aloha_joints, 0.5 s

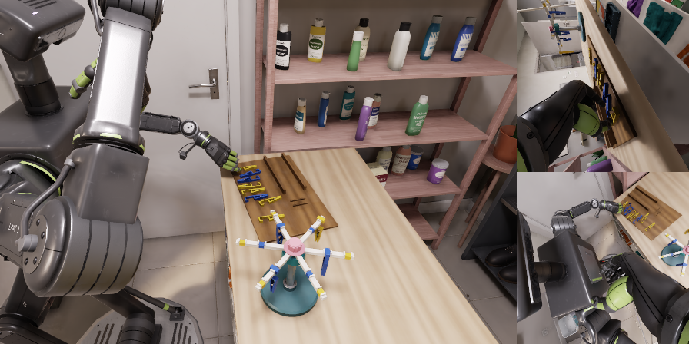R joints 114 38 -55 106 -25 100 -111, 173 -91 526, -82 1 -57, 42 68 -60, 49, tips 15 15 124, 21 79 125, 4 79 125, -12 80 122, -27 82 110. L joints -39 49 22 114 90 -29 -110, 391 406 38, 75 26 -60, -33 94 -1, 14, tips 15 -26 124, 15 -67 125, 7 -43 74, -10 -40 66, -22 -39 60. Torso joints 456. Base. Camera 437 -623 759, 3 81 -59, 100 -2 2
[-0.674, 0.857, 0.388, 1.987, 1.574, -0.503, -1.913, 0.15, 0.015, -0.026, 0.124, 0.015, -0.067, 0.125, 0.007, -0.043, 0.074, -0.010, -0.040, 0.066, -0.022, -0.039, 0.060, 1.998, 0.656, -0.966, 1.843, -0.435, 1.748, -1.939, 0.51, 0.015, 0.015, 0.124, 0.021, 0.079, 0.125, 0.004, 0.079, 0.125, -0.012, 0.080, 0.122, -0.027, 0.082, 0.110, 0.456, 0.000, 0.000, 0.000]

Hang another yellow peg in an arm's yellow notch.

[-0.660, 0.823, 0.364, 1.947, 1.607, -0.503, -2.002, 0.15, 0.015, -0.026, 0.124, 0.015, -0.067, 0.125, 0.007, -0.043, 0.074, -0.010, -0.041, 0.066, -0.022, -0.039, 0.060, 1.998, 0.656, -0.966, 1.843, -0.435, 1.748, -1.940, 0.52, 0.015, 0.015, 0.124, 0.021, 0.080, 0.125, 0.004, 0.079, 0.125, -0.012, 0.079, 0.122, -0.027, 0.082, 0.110, 0.456, 0.000, 0.000, 0.000]
